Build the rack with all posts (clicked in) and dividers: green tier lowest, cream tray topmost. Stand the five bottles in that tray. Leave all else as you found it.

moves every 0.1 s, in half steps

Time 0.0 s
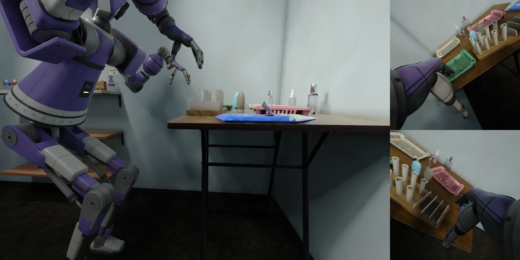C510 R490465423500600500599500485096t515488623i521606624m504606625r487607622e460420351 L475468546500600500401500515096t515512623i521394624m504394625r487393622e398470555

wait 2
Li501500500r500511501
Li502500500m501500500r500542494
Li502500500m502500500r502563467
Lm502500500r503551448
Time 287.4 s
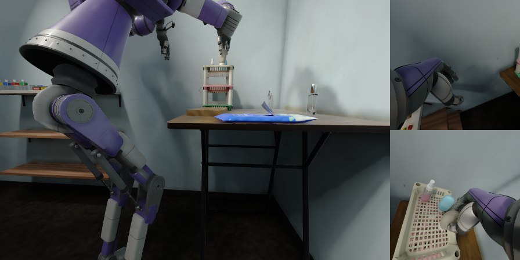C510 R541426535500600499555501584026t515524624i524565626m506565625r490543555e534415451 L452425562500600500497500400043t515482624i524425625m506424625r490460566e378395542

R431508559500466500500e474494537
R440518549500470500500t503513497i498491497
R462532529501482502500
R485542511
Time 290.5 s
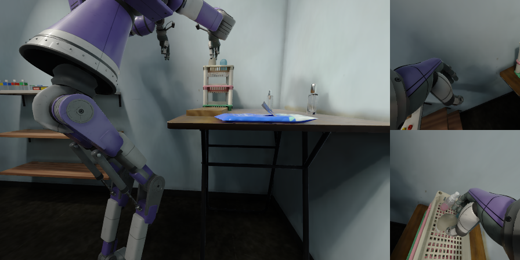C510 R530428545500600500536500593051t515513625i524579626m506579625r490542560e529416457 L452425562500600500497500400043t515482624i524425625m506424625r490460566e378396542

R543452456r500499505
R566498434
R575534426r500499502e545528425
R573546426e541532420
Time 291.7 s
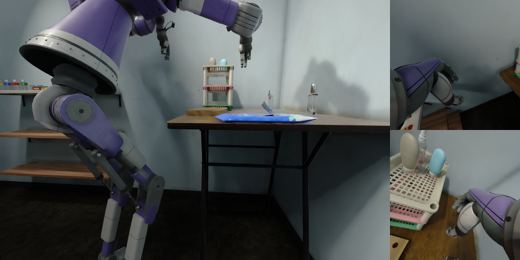C510 R569448504500600499537501593052t515513625i524581626m506580625r490540566e544428415 L452425562501600500497500400043t515482624i524425625m506424625r490460566e378396541

R566562434
R566562434
R566560434
R567562431
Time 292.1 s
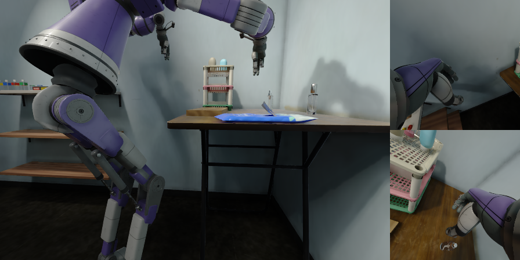C510 R583461490500600499538501593052t515513625i524581626m506580625r490540566e543431404 L452425562501600500497500400043t515482624i524425625m506424625r490460566e378396542

R564560435
R559558439500502500500
R543550456e497502482
R522544476
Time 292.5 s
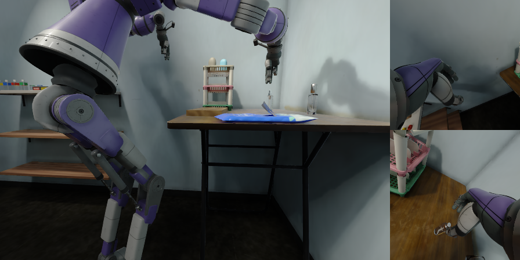C510 R595473478500600500539501592052t515513625i524581626m506580625r490540566e542432398 L452425562501600500497500400043t515482624i524425625m506424625r490460566e378396541

R508528492
R502516499
R500506500
hold
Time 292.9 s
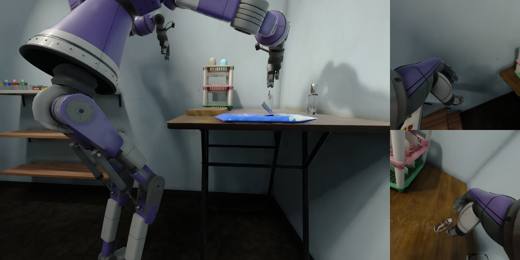C510 R596477477500600500539501592052t515513625i524581626m506580625r490540566e542433398 L452425562500600500497500400043t515482624i524425625m506424625r490460566e378395541

hold
hold
R501530502t500505500i500495500m500495500
R501558502
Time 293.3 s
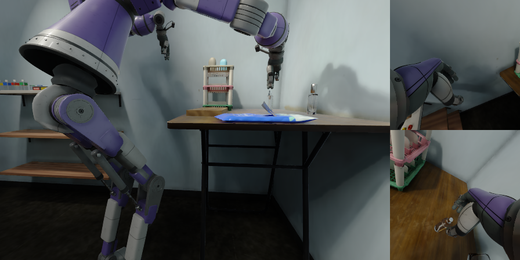C510 R596481477500600499539501592048t515515625i524578626m506578625r490540566e541434398 L452425562500600500497500400043t515482624i524425625m506424625r490460566e378395541

R501576502t500505500i500495500m500495500
R501566502t500505500i500494500m500495500
R500550500t500504500i500494500m500495500
R500534500t500505500i500494500m500495500
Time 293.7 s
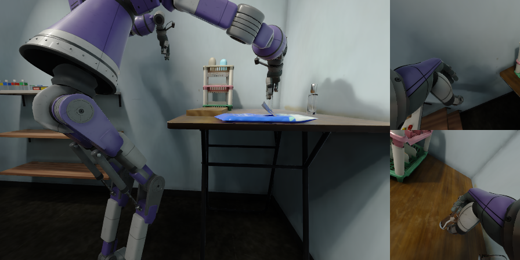C510 R596493478500600499539501592035t515521625i524571626m506572625r490540566e539439400 L452425562500600500497500400043t515482624i524425625m506424625r490460566e378396542

R500516500t500505500i500493500m500495500
Rt500505500i500493500m500495500
Rt500505500i500493500m500495500
Rt500505500i500493500m500495500
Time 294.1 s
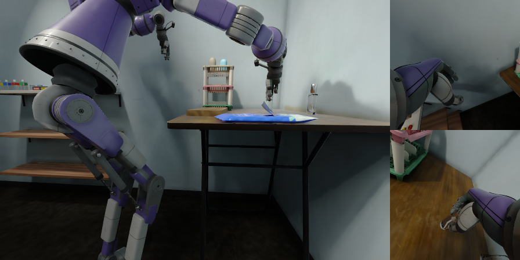C510 R596494478500600500539500592025t515525625i524564626m506566626r490540566e539440401 L452425562500600500497500400043t515482624i524425625m506424625r490460566e378395542

Rt500501500i500498500m500497500
Rt500506499i499497499m500498499
Rt501511497i499495498m500497498r500500498
Rt501515496i499493498m500496498r500500497
Rm500495498
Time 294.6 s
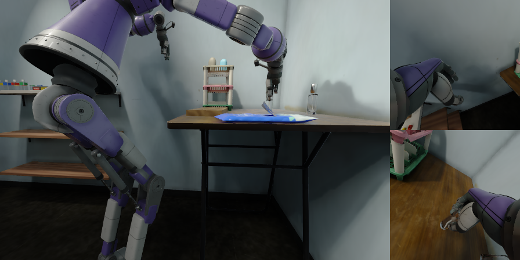C510 R596494478500600499539501592023t515526625i524563626m506565625r490540564e539440401 L452425562500600500497500400043t515482624i524425625m506424625r490460566e378395542

Ri499492498m500493498r500500497
Rr500500497
hold
Rr500500497
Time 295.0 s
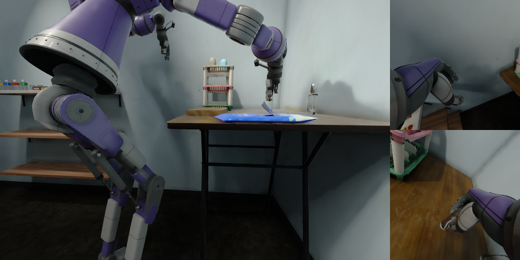C510 R596494478500600499539501592022t515526625i524562626m506565626r490540561e539440401 L452425562500600500497500400043t515482624i524425625m506424625r490460566e378395542

hold
R500496500t502514497r500501497
R497478503
R491454510500502500500
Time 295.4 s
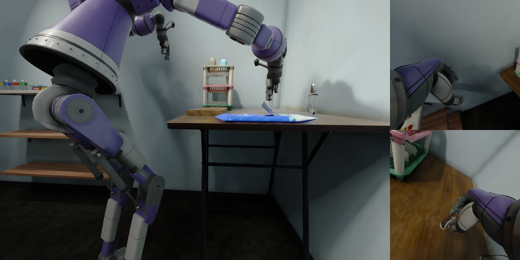C510 R596493478500600499539501592022t515526625i525562626m506565626r490541558e539439400 L452425562500600500497500400043t515482624i524425625m506424625r490460566e378396542

R478430526500506500500r500501499
R465416541500510500500
R456408551502512499500
R454406551500514500500r499501499
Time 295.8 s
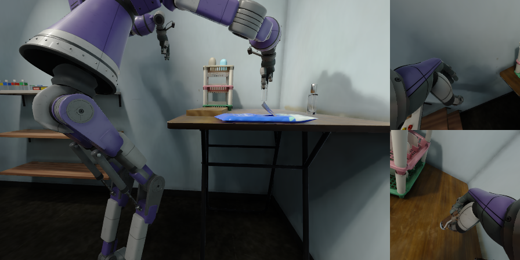C510 R590477485500600500544500590022t515526625i525562626m506565626r490542557e541435400 L452425562500600500497500400043t515482624i524425625m506424625r490460566e378395542

R454406551500514500500
R456408551501512502500e512476538
R456408551501512502500e511474543
R454406551500514500500
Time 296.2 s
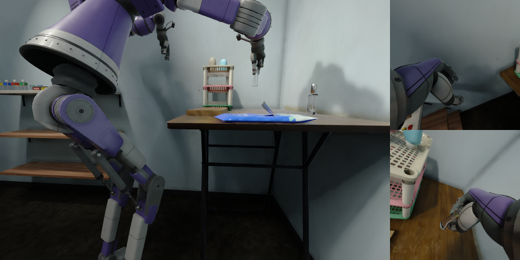C510 R580458495500600500553500585022t515526625i525562626m506565626r489543556e543430407 L452425562500600500497500400043t515482624i524425625m506424625r490460566e378396542

R452406552500514500500
R454404551500512500500
R454410551500512500500
R453414554500514500500
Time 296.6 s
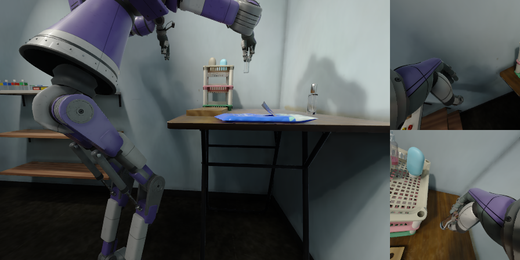C510 R571439506500600500561500580022t515526625i525562626m506565626r489543556e544424421 L452425562500600500497500400043t515482624i524425625m506424625r490460566e378396542

R444424564500516500500
R437442572500518500500
R429468579500518500500
R426490583500520500500e464482586
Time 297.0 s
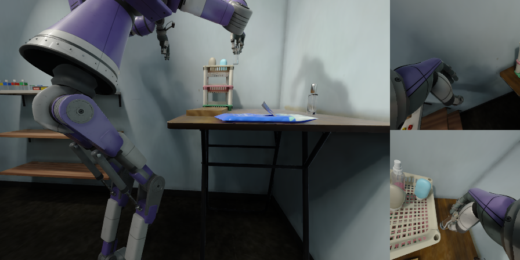C510 R558426520500600500570500571022t515526625i525562626m506565626r489543556e540418439 L452425562500600500497500400043t515482624i524425625m506424625r490460566e378396542

R433508578500520500500e463488574
R444518564502518499500
R466534538
R485542517
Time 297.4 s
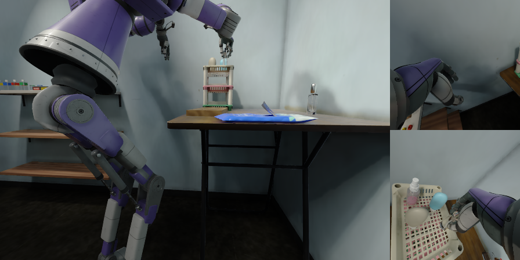C510 R546430533500600500578500563022t515526625i525562626m506565626r489543556e533417451 L452425562500600500497500400043t515482624i524425625m506424625r490460566e378396542

R501534502500500500500
R502516499
R499506498
R497504499
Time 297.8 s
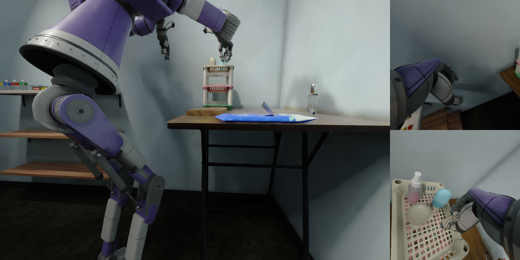C510 R546435533500600500578500563022t515526625i525562626m506565626r489543556e533420450 L452425562500600500497500400043t515482624i524425625m506424625r490460566e378396542

R500502500
hold
hold
hold
R500504500
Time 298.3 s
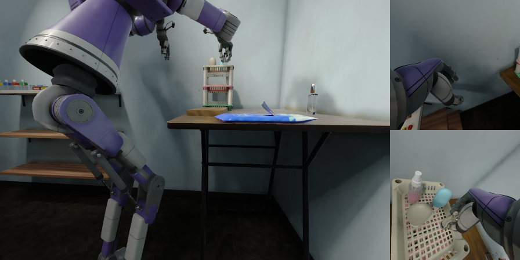C510 R546435534500600500578500563022t515526625i525562626m506565626r489543556e533420450 L452425562500600500497500400043t515482624i524425625m506424625r490460566e378396542

R500510500
R502514499
R502512499
R500508500
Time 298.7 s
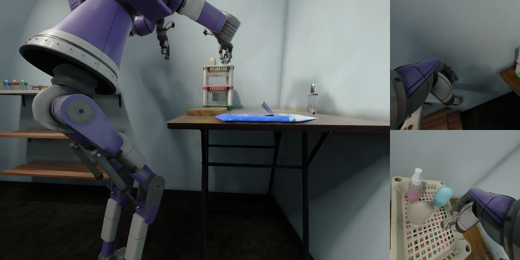C510 R546437533500600500578500563022t515526625i525562626m506565626r489543556e533422450 L452425562500600500497500400043t515482624i524425625m506424625r490460566e378396542

hold
hold
R500500500t501507499i499496499m500497499
R500498500t500499500i500499500m500499500
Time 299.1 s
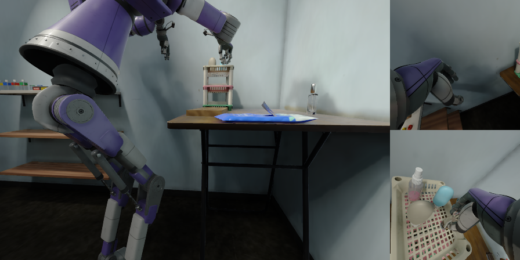C510 R546438534500600501578500563023t515526625i524563626m506565626r489543556e533422450 L452425562500600500497500400043t515482624i524425625m506424625r490460566e378396542

Ri500501500m500501500
Rt500499500i500502500m500502500
Rt500499500i500503500m500503500
R500494500t500498500i500503500m500503500
R500476500t500493499i500510499m500508499r500499504
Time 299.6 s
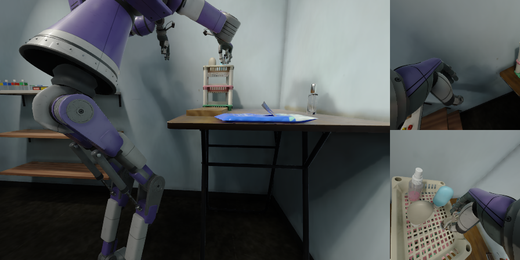C510 R546437534500600500578500563028t515524625i525566626m506568626r489543556e533422450 L452425562500600500497500400043t515482624i524425625m506424625r490460566e378396542

R502452499t500492499i499511499m500509499r501498506
R503426497t500495500r501497507
R507414491500502500500m500503500r500499505
R529448466500510496500i500501500r500500504
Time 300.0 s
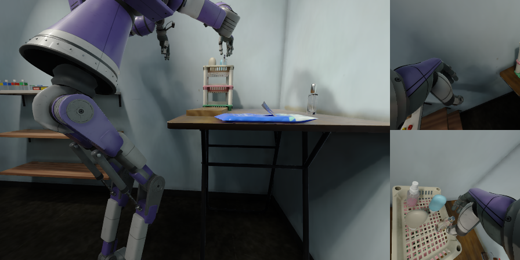C510 R547424533500600501578500562045t515517625i524576625m506577625r490540563e533414452 L452425562500600500497500400043t515482624i524425625m506424625r490460566e378396542

R555498440501520493500e529504451
R573532424501524491500r500500502e536524431
R572540423501524491500e532528431
R569542426501524491500e526530431
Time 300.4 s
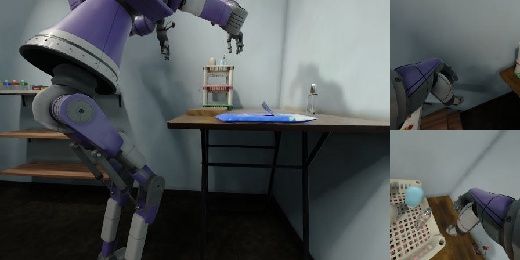C510 R560427519506600501587494550045t515517625i524577625m506577625r490540566e539417441 L452425562500600500497500400043t515482624i524425625m506424625r490460566e378396542

R569542426501524491500
R569542426501524491500
R570544423501524491500
R570544423501524491500
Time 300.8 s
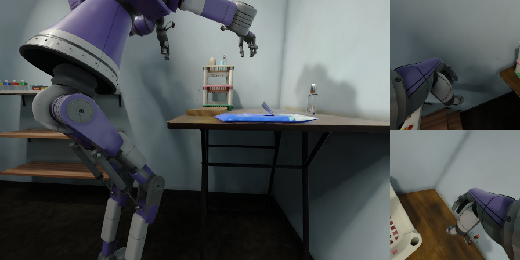C510 R575435503513599500593488534045t515517625i524577625m506577625r490540566e543423426 L452425562500600500497500400043t515482624i524425625m506424625r490460566e378395541

R569544426501522491500
R569542426502522490500e507510434
R569542426502524490500
R569542426501524491500
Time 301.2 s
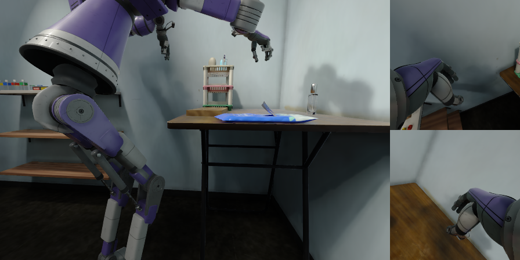C510 R590444488519598499597481518045t515517625i524577625m506577625r490540566e544426413 L452425562500600500497500400043t515482624i524425625m506424625r490460566e378396542

R571544425501524491500
R569544426502524490500
R569544426502524490500
R570542423501524491500e497500462
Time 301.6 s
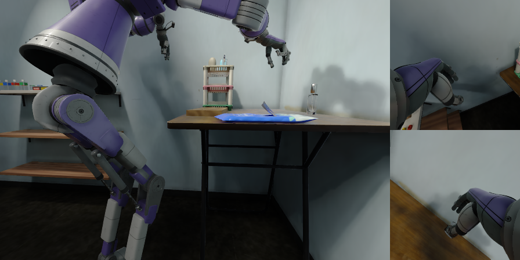C510 R604453472525597497597475501045t515517625i524577625m506577625r490540566e544428403 L452425562501600500497500400043t515482624i524425625m506424625r490460566e378396542

R570542423501524491500
R569542426501522491500
R568544429502522490500
R569542426502524490500
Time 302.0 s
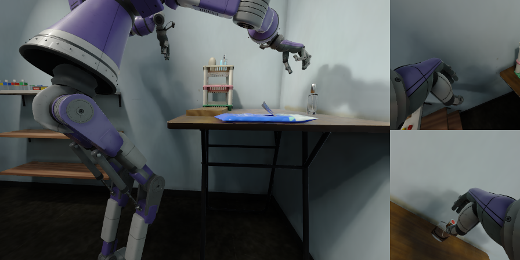C510 R619462457530595493594469485045t515517625i524577625m506577625r490540566e543429398 L452425562501600500497500400043t515482624i524425625m506424625r490460566e378396542

R563542433501522493500
R544542454500516496500
R521540478500508496500
R508530492
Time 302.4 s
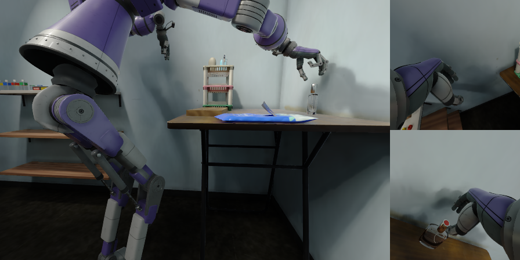C510 R629471446532594490590466473045t515517625i524577625m506577625r490540566e542431399 L452425562500600500497500400043t515482624i524425625m506424625r490460566e378396542

R502516499
R500506500
R500504500
R500502500
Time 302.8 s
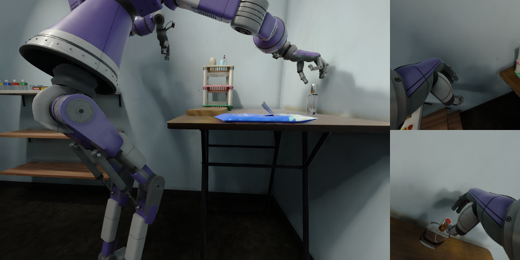C510 R629473446533594490590466473045t515517625i524577625m506577625r490540566e542432399 L452425562500600500497500400043t515482624i524425625m506424625r490460566e378396542

hold
hold
hold
R509506501
R516510502
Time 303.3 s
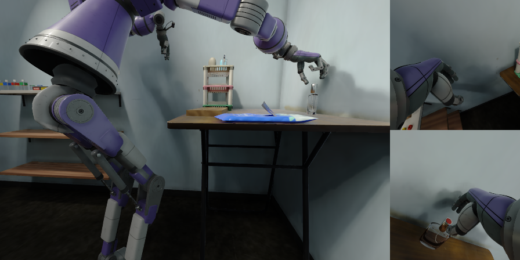C510 R630474446533594490590466473045t515517625i524577625m506577625r490540566e542433400 L452425562500600500497500400043t515482624i524425625m506424625r490460566e378396542

R512508502
hold
R500500500
hold
R500506500
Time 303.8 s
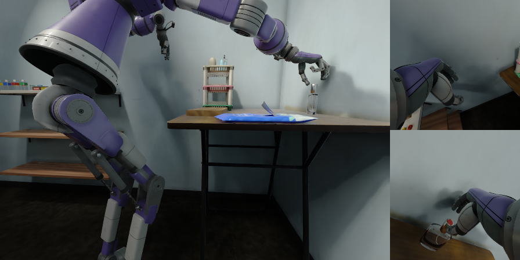C510 R631475446533594490590466473045t515517625i524577625m506577625r490540566e542433401 L452425562500600500497500400043t515482624i524425625m506424625r490460566e378396542

R500532500
R500560500e496514512
R500576500
R500570500
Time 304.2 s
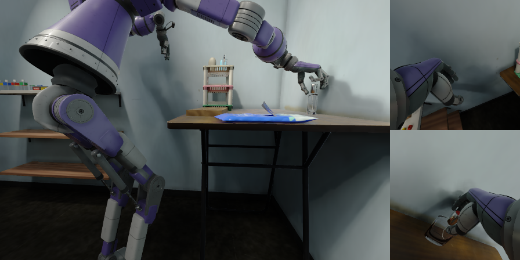C510 R631487446533594490590466473045t515517625i524577625m506577625r490540566e541436404 L452425562500600500497500400043t515482624i524425625m506424625r490460566e378396542

R500554500
R500532500
R500514500
hold
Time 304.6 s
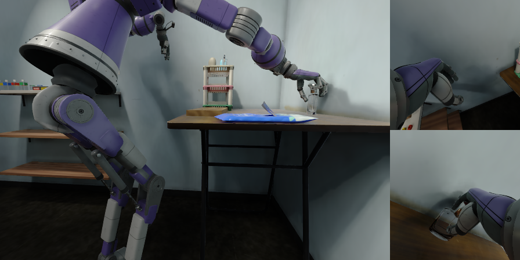C510 R631493446533594490590466473045t515517625i524577625m506577625r490540566e540439406 L452425562500600500497500400043t515482624i524425625m506424625r490460566e378396542

R500500500
hold
Rt500504499i500497500m500498500
Rt500506499i500495500m500495500
R500502500i500495500
Rt500504500i500495500m500496500
Rt500499500i500495500m500496500
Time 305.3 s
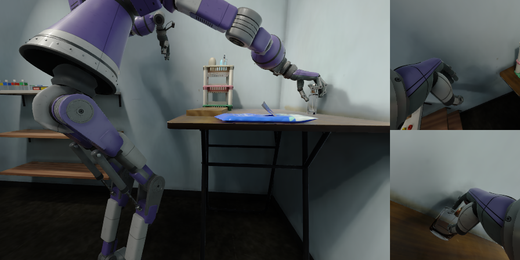C510 R631493446533594490590466473035t515521624i524571625m506572625r490540566e540439406 L452425562500600500497500400043t515482624i524425625m506424625r490460566e378396542

Ri500495500m500496500
Ri500501500m500496500
Rt500499500m500496500
Rm500496500
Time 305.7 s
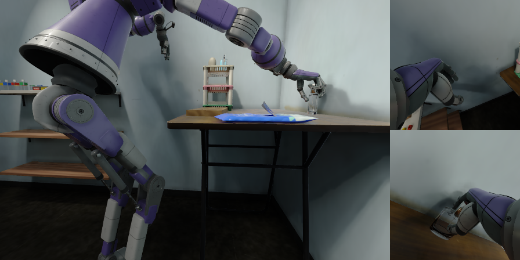C510 R631493446533594490590466473033t515520624i524570625m506567625r490540566e540439406 L452425562500600500497500400043t515482624i524425625m506424625r490460566e378396542

Rm500495500
Rt500503500i500498500m500499500
Rt501510499i499495499m500498499r500500498
Rt501517497i499491498m500495497r500500497
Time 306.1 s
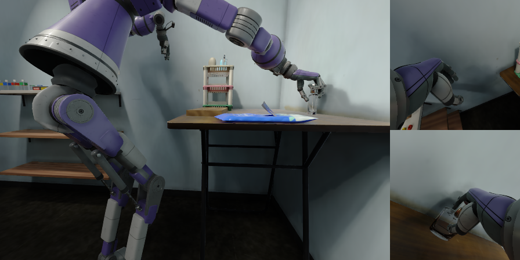C510 R631493446533594490590466473030t515522624i524569625m506565625r490540566e540439406 L452425562500600500497500400043t515482624i524425625m506424625r490460566e378396542

Rt501514497i499494498m499493497
Rt501515497i499494499m499491497r500500497
Rr500500497
Rt500515496i500494499m500491497
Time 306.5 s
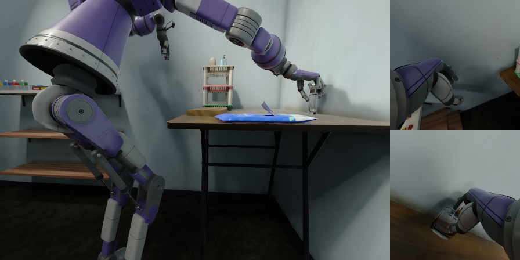C510 R631493446533594490590466473026t516524624i523566625m506564625r490540562e540439406 L452425562500600500497500400043t515482624i524425625m506424625r490460566e378396542

Rt500516496r500501497
Ri500494499
Rt500517496m500491497r500501497
R500498500i499493498m500490496r500501497
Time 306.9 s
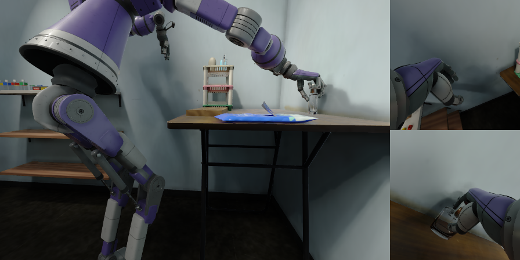C510 R631493446533594490590466473026t515524624i524566625m506564625r490541558e540439406 L452425562500600500497500400043t515482624i524425625m506424625r490460566e378396542

R495482504500498500500t500518495
R487462510500492500500m499490496r500501499
R467444525500482500500t501520494i499493498m499490496r500501499
R447436539500474500500t501521494m499489496
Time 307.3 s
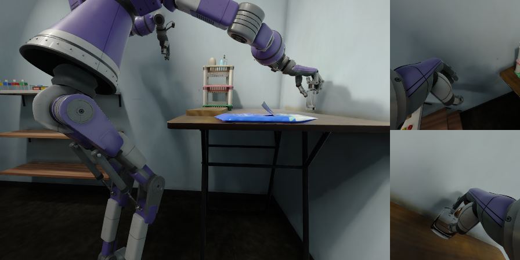C510 R628487449534594492591466479026t515524624i524565625m506564625r490543556e540437401 L452425562500600500497500400043t515482624i524425625m506424625r490460566e378396542

R434434549500468500500
R431432552500466500500
R431432552501466502500e505464461
R429432553501464502500
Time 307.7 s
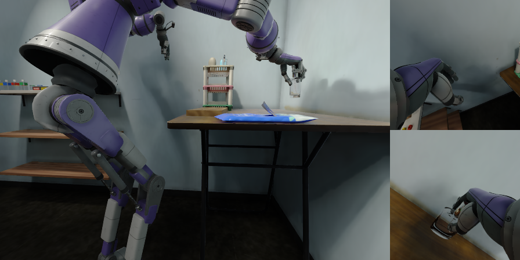C510 R615473460535594500594465501025t515524624i524565625m506564625r490543556e541431391 L452425562500600500497500400043t515482624i524425625m506424625r490460566e378396542

R431434552501464502500
R432432554500464500500
R432430554500464500500
R433434552501466502500
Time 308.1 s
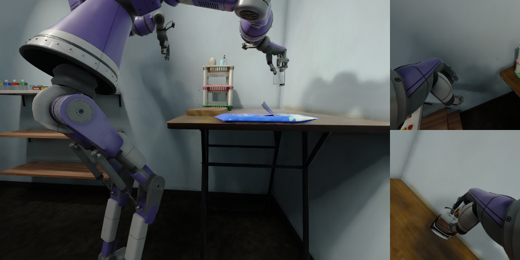C510 R600459471534594509590465525025t515524624i524565625m506564625r490543556e542426387 L452425562500600500497500400043t515482624i524425625m506424625r490460566e378396542

R433432552501466502500
R432430554500466500500
R432432554500466500500e507482512
R432434554501464502500
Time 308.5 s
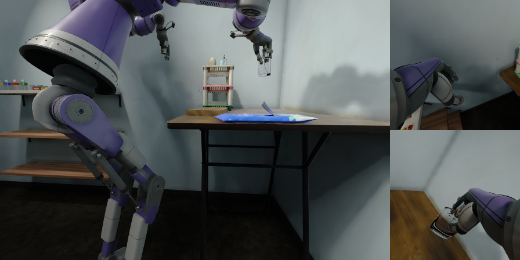C510 R586446482531594516582465545025t515524624i524565625m506564625r490543556e543423388 L452425562500600500497500400043t515482624i524425625m506424625r490460566e378396542

R432432554501464502500
R433434554500464500500
R435438551500464500500
R435444551500464500500
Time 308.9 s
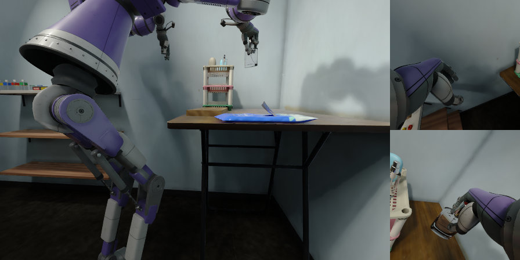C510 R572432493525594523568466565025t515524624i524565625m506564625r490543556e545421394 L452425562500600500497500400043t515482624i524425625m506424625r490460566e378395542

R433454552501466502500
R429464558501466502500
R429480558500466500500e504500546
R427492558500466500500e502502547
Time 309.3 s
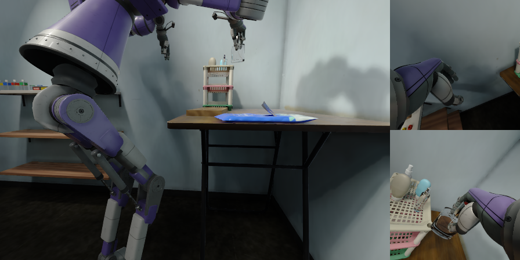C510 R557425505518594528550466580025t515524624i524565625m506564625r490543556e546421404 L452425562500600500497500400043t515482624i524425625m506424625r490460566e378395542

R430498555502464499500e500506541
R432500554501464502500e498508542
R433500554501464502500
R432500554500464500500
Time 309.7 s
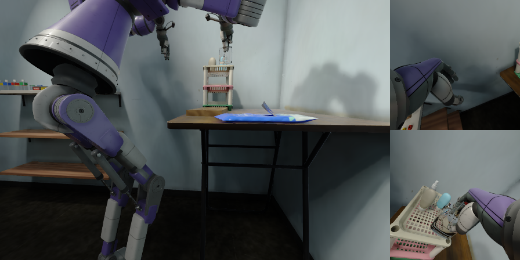C510 R542425516510594532528466590025t515524624i524565625m506564625r490543556e545422413 L452424562500600500497500400043t515482624i524425625m506424625r490460566e378395541

R436510550500466500500
R446518542501470502500
R468532526501482502500
R487538510
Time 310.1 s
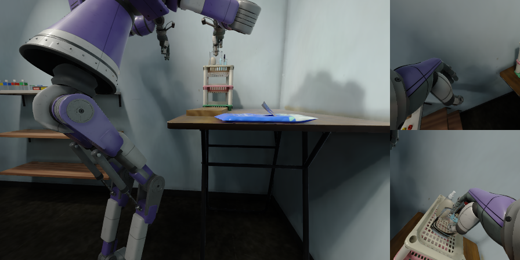C510 R531429525503594534510466594025t515524624i524565625m506564625r490543556e544425421 L452425562500600500497500400043t515482624i524425625m506424625r490460566e378395541

R500530500
R501516497
R500506500
R500504500
